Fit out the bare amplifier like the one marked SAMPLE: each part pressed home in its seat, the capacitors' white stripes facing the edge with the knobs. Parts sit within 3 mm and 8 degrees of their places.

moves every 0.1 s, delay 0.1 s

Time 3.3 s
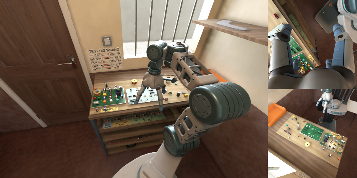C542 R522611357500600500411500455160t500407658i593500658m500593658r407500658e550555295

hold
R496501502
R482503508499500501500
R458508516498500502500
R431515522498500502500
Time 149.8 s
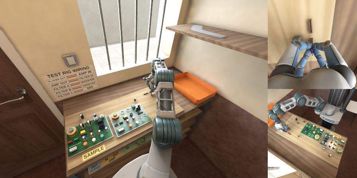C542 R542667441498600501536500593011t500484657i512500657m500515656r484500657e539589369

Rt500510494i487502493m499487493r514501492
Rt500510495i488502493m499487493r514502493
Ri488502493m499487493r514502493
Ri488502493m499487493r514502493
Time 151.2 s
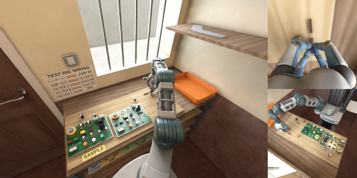C542 R542666440498600501536500593011t500485657i512500657m500515656r484500657e540589369

R501501501i492502496m499491496r510502495
R500502501i492502496m499491496r510502495
R500502500i492502496m499491495r510502495
R500502500i492502496m499491495r510502495
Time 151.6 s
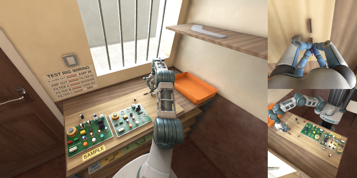C542 R542667441498600501536500593011t500485657i512500657m500515656r484500657e540589369

R500503500i492502496m499491495r510502495
R500503500t500508496i491502495m499490495r511502494
Rt500509495i489502494m499488494r513502493
Rt500510495i488502494m499487494r514502493
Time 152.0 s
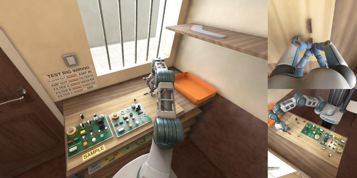C542 R542667441498600501536499593011t500485656i512500657m500514656r484500656e540589369

Ri488502494m499487494r514502493
Ri488502493m499487493r514502493
Ri488502493m499487493r514502493
R501502500i488502493m499487493r514502493
R500499500i488502494m499487494r514502493
R500498500i488502494m499487494r514502493
R500498500t500508496i491502495m499489494r512502494
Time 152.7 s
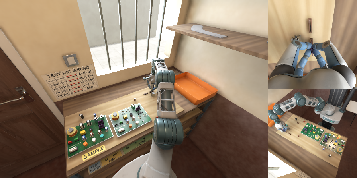C542 R542667441498600501536500593010t500485656i512500656m500514656r484500656e540589369

Rt500507497i493502496m499491495r510502495
Ri493502496m499491495r510502495
Ri493502496m499491495r510502495
Ri492502497m499491496r510502496
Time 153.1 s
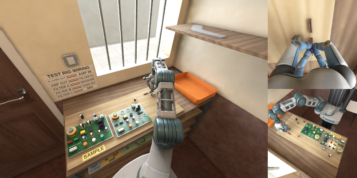C542 R542666441498600501536500593011t500485657i512500657m500515656r484500656e540589369

R499500499i492502497m499491496r510502496
R498500499i492502496m499491495r510502495
R498501499i492502496m499490495r510502495
R499502500i492502496m499490495r510502495
R500502500i493502496m499491495r510502495
